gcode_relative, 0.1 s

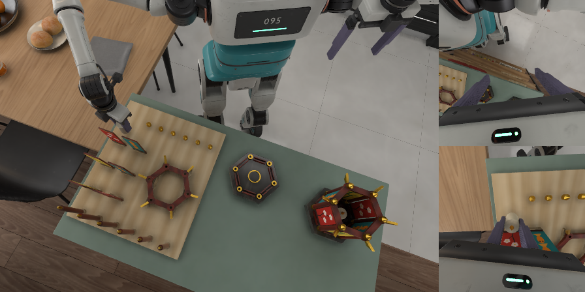R 247 -508 891, 0 0 -100, 64 77 0, 36. L 241 236 1183, 0 0 -100, 0 100 0, 128. Base. Camera 674 -260 1772, -32 10 -94, 16 99 5

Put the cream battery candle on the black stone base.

T1 G91 G1 X10.9 Y19.8 Z1.4 A-0.1 B0.0 C-1.6 S26.4
